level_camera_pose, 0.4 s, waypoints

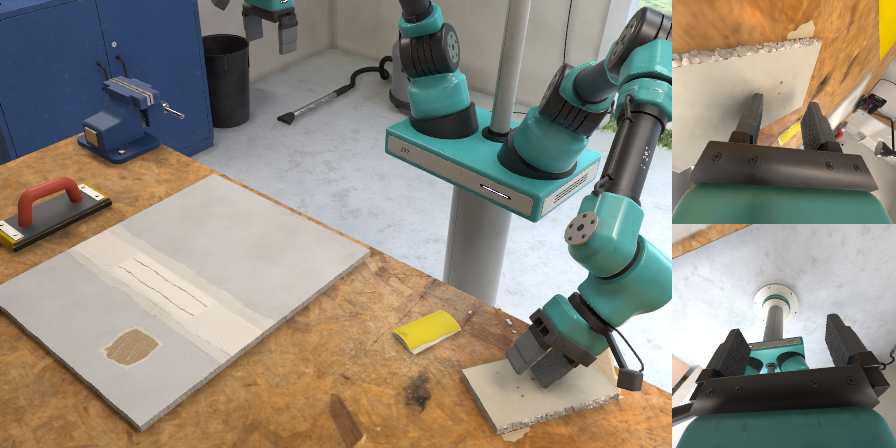R -132 460 1292, 0 100 0, -70 0 72, 94. L 269 692 638, -63 76 -15, -74 -65 -16, 49. Camera 736, 0 58 82, 100 0 0
R467615573500600500430500572094 L567673409437576485426435484049

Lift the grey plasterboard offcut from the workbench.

L582673417437576486425436484050
